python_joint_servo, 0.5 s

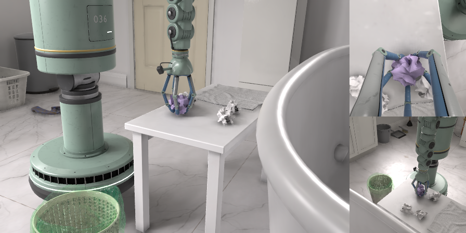R joints -47 30 22 22 21 1 -123, 374 137 469, 0 0 -100, -27 96 0, 31, tips 0 -24 191, 21 -7 191, 12 17 192, -12 17 192, -20 -7 192. Torso joints 65. Camera 985 -906 856, -49 81 -32, 85 52 1
arm.servo_j([-0.826, 0.530, 0.389, 0.379, 0.358, 0.015, -2.153])
arm.gripper.move(0.031)
arm.move_thumb(0.000, -0.024, 0.191)
arm.move_index(0.021, -0.007, 0.191)
arm.move_middle(0.012, 0.017, 0.192)
arm.move_ring(-0.012, 0.017, 0.192)
arm.move_little(-0.020, -0.007, 0.192)
torso.move(0.065)

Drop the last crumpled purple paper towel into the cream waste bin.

arm.servo_j([-0.458, 0.469, 0.096, 0.447, 0.480, -0.021, -2.051])
arm.gripper.move(0.000)
arm.move_thumb(0.000, -0.013, 0.187)
arm.move_index(0.001, 0.000, 0.185)
arm.move_middle(-0.001, 0.000, 0.185)
arm.move_ring(0.001, 0.000, 0.185)
arm.move_little(0.001, 0.001, 0.185)
